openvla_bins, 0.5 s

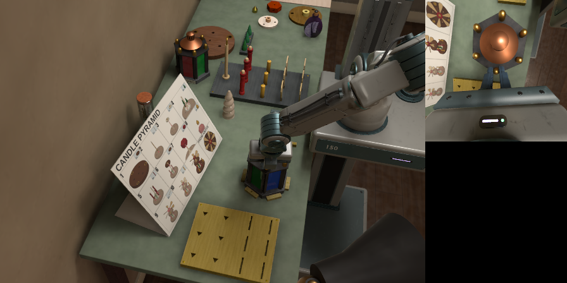R 156 67 1240, 2 42 91, 100 3 -4, 13. Base. Camera 1145, 0 -65 -76

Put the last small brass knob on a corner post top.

128 131 132 128 128 128 0 128 128 128
